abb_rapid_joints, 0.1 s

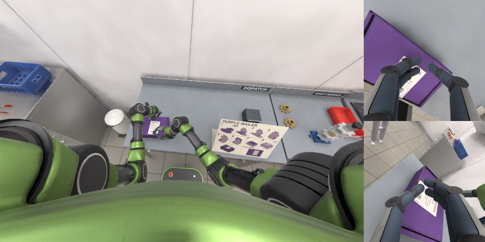R joints -37 6 81 36 -86 -27, 387 211 146, 8 90 -44, 61 31 73, 0, tips 0 -8 146, 12 8 147, -12 8 147. L joints 11 -1 96 40 -72 105, 532 237 126, 18 1 -98, 55 -83 9, 15, tips 0 16 146, 12 -15 146, -12 -16 147. Torso joints 777. Base. Camera 95 5 962, 44 3 -90, 7 -100 0
T_ROB_R: MoveAbsJ [-37.3,6.1,81.2,36.4,-85.9,-27.4], vmax, fine, tool0;
T_ROB_R: g_MoveTo 0.0;
T_ROB_R: Set_thumb [0.0,-8.2,145.5];
T_ROB_R: Set_index [11.5,7.5,146.6];
T_ROB_R: Set_middle [-11.5,7.6,146.9];
T_ROB_L: MoveAbsJ [11.1,-0.6,96.2,40.2,-72.0,105.0], vmax, fine, tool0;
T_ROB_L: g_MoveTo 14.7;
T_ROB_L: Set_thumb [0.0,16.4,145.8];
T_ROB_L: Set_index [11.5,-14.9,146.4];
T_ROB_L: Set_middle [-11.5,-15.8,146.9];
Set_torso [776.8];
Set_base [0.0,0.0,0.0];

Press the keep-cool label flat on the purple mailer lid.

T_ROB_R: MoveAbsJ [-39.1,7.7,82.4,26.4,-89.0,-31.3], vmax, fine, tool0;
T_ROB_R: Set_thumb [0.0,-5.2,144.5];
T_ROB_R: Set_index [11.5,5.5,145.6];
T_ROB_R: Set_middle [-11.5,4.6,145.9];
T_ROB_L: MoveAbsJ [11.2,-0.4,96.4,40.1,-72.3,105.2], vmax, fine, tool0;
T_ROB_L: g_MoveTo 14.1;
T_ROB_L: Set_thumb [0.0,16.1,145.7];
T_ROB_L: Set_index [11.5,-14.7,146.3];
T_ROB_L: Set_middle [-11.5,-15.7,146.7];
Set_base [-0.1,0.1,0.0];
